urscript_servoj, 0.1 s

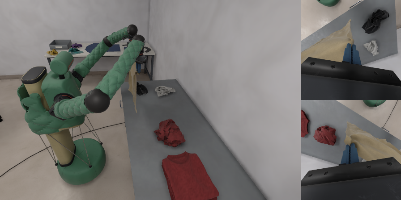R joints 134 42 -96 98 126 -107 20, 648 -185 1332, 0 1 -100, -65 76 1, 2. L joints 127 40 -86 98 -57 112 -155, 648 164 1333, 0 0 -100, 64 77 0, 2. Torso joints 528. Base. Camera 492 -1208 1814, 20 79 -58, 98 -21 5
servoj([2.3408, 0.7373, -1.6776, 1.7186, 2.2057, -1.8745, 0.3520]) # right
rq_move(251) # right
servoj([2.2177, 0.7067, -1.5077, 1.7128, -0.9891, 1.9479, -2.6985]) # left
rq_move(250) # left
set_torso([0.528])
set_base([0.000, 0.000, 0.0000])

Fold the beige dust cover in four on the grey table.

servoj([2.3365, 0.7480, -1.6773, 1.7382, 2.2030, -1.8679, 0.3580]) # right
rq_move(249) # right
servoj([2.2111, 0.7141, -1.5066, 1.7344, -0.9903, 1.9386, -2.6879]) # left
rq_move(252) # left
set_base([0.000, 0.000, -0.0001])
